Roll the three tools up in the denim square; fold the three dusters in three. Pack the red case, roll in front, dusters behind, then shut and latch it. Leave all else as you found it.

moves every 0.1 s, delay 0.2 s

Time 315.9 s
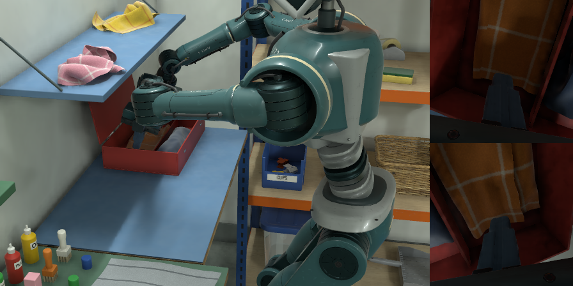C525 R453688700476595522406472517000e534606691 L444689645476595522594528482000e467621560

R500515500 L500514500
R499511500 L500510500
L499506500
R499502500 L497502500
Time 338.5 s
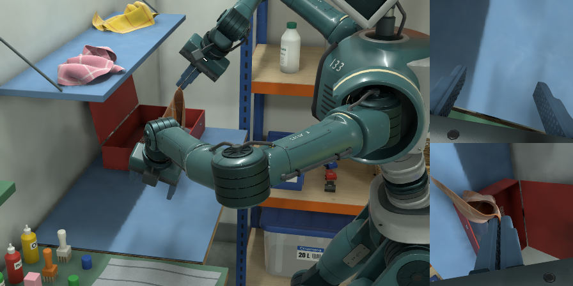C525 R480623602442577528423437514002e539568655 L465669549483585549594529483078e511611457

R521487494499501497500 L508498497503502497500
R522490496499501495500 L508498498503501497500
R524493497499500494500 L509497498503501498503
R525494500499500494500 L509497500503501498500
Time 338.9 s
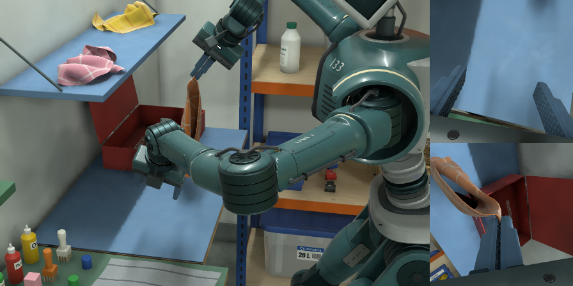C525 R489616599446580527420441515002e542564655 L469668547487583554595526482078e514611454

R527494502499500494500 L509498500503501498500
R528496504499500493500 L508498501502501497500
R529496505499500493500 L509497502502501497500
R531497507499501494500e513496510 L509497503503501498500
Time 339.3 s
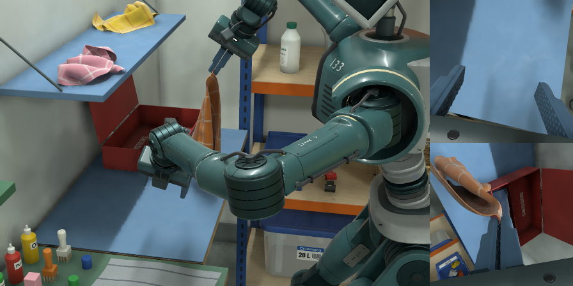C525 R500614600454585526415449515002e545562657 L473667547491581558596523482081e516612451

R530499507499501494500e513496510 L509497503503500498500
R518500504 L505498501502500499500
R505500501500500498500
hold
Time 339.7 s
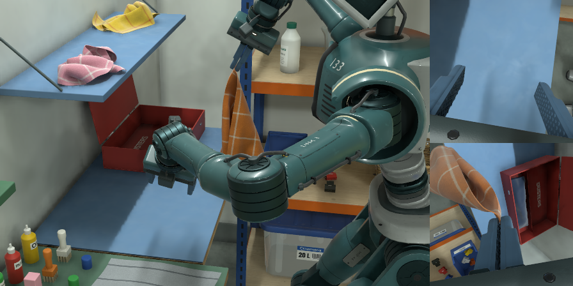C525 R513613602461589525411457516002e551560661 L477665548494579561596521483081e517612450

hold
hold
hold
L500500501
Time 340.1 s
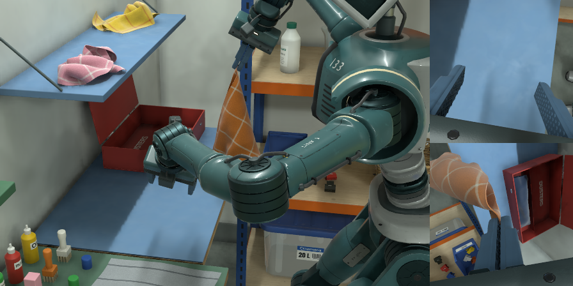C525 R513613602462589525411458516002e551560662 L477665548494579561596521482081e517612450

R499501501 L499500501
L499500501
R500500500
hold
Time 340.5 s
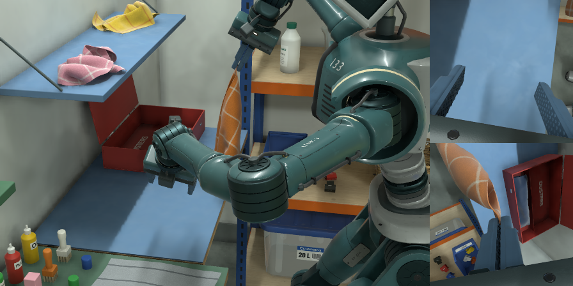C525 R513613603462589525411458516002e551560662 L476665548494579561596521482081e517612450

hold
hold
hold
hold
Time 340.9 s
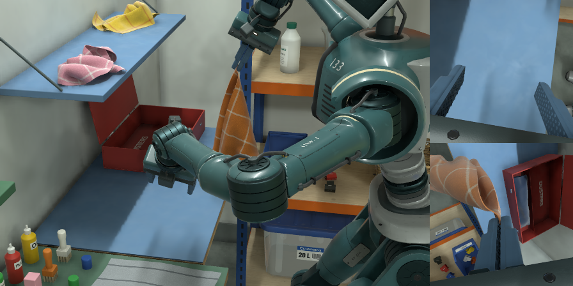C525 R513613603462589525411458516002e551560662 L476665549494579561596521482081e517612450

hold
hold
hold
hold
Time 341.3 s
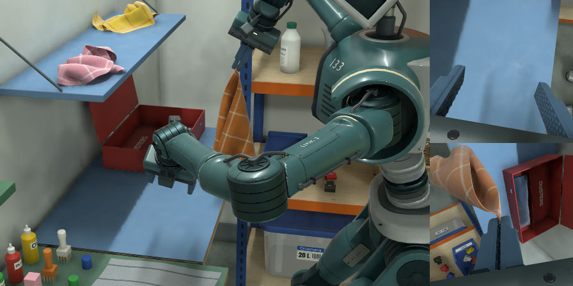C525 R513613603462589525411458516002e551560662 L476665549494579561596521482081e517612450

hold
hold
hold
hold
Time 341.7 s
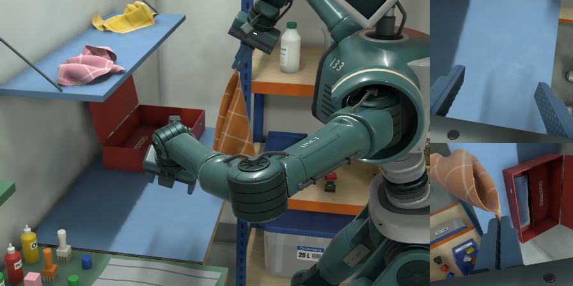C525 R513613603462589525411458516002e551560662 L476665549494579561596521482081e517612450

hold
hold
hold
hold
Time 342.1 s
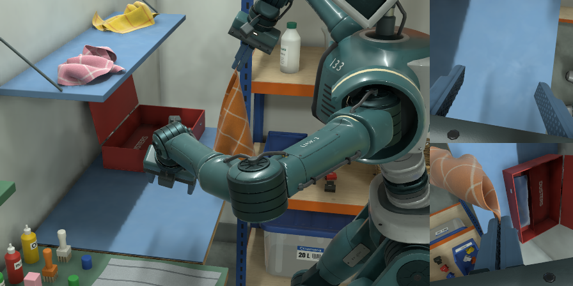C525 R513613603462589525411458516002e551560662 L476665549494579561596521482081e517612450

hold
hold
hold
hold
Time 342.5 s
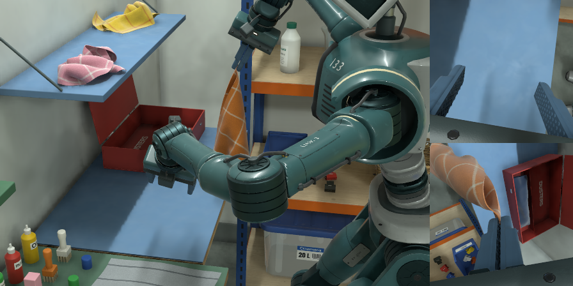C525 R513613603462589525411458516002e551560662 L476665549494579561596521482081e517612450

hold
hold
hold
hold
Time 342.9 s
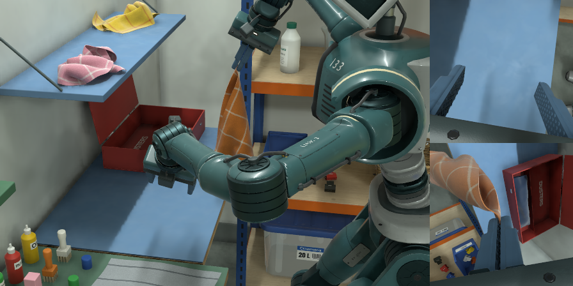C525 R513613603462589525411458516002e551560662 L476665549494579561596521482081e517612450

hold
hold
hold
hold
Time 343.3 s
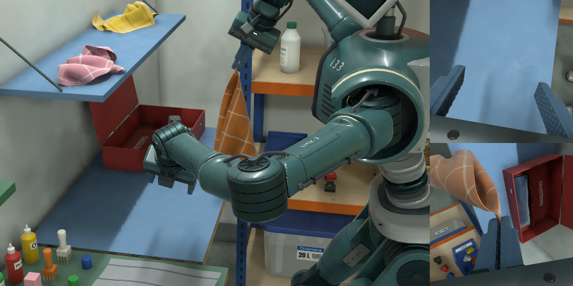C525 R513613603462589525411458516002e551560662 L476665549494579561596521482081e517612450

hold
hold
hold
hold
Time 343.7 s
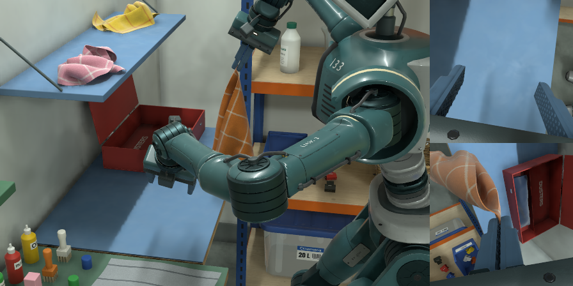C525 R513613603462589525411458516002e551560662 L476665549494579561596521482081e517612450

hold
hold
hold
hold
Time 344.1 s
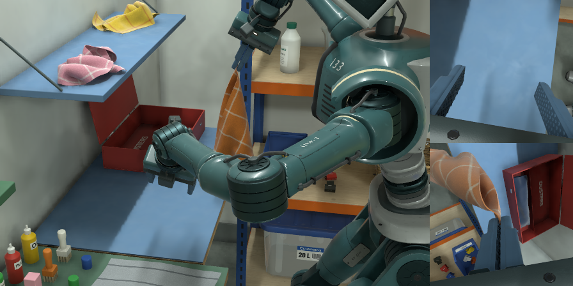C525 R513613603462589525411458516002e551560662 L476665549494579561596521482081e517612450

hold
hold
hold
hold
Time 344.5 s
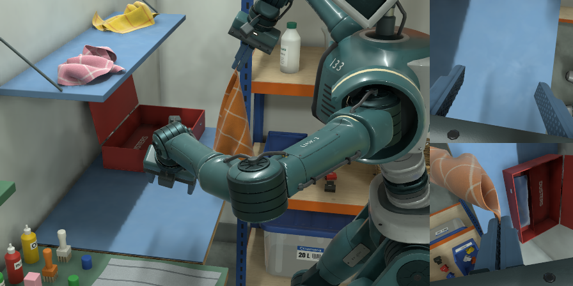C525 R513613603462589525411458516002e551560662 L476665549494579561596521482081e517612450

hold
hold
hold
hold
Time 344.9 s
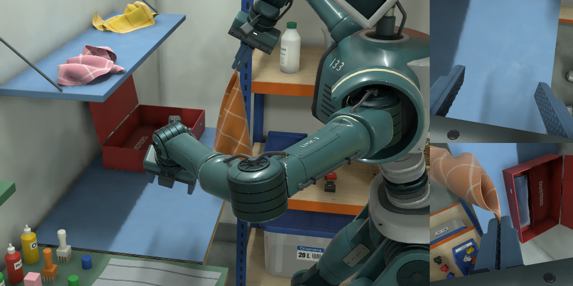C525 R513613603462589525411458516002e551560662 L476665549494579561596521482081e517612450

hold
hold
hold
hold
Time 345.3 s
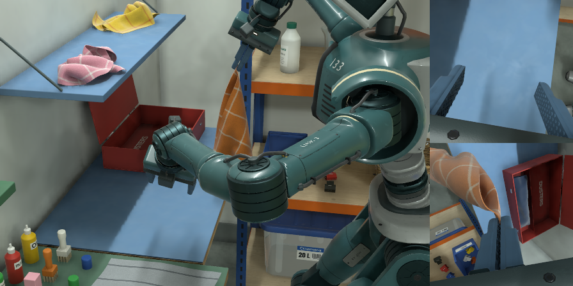C525 R513613603462589525411458516002e551560662 L476665549494579561596521482081e517612450

hold
hold
hold
hold
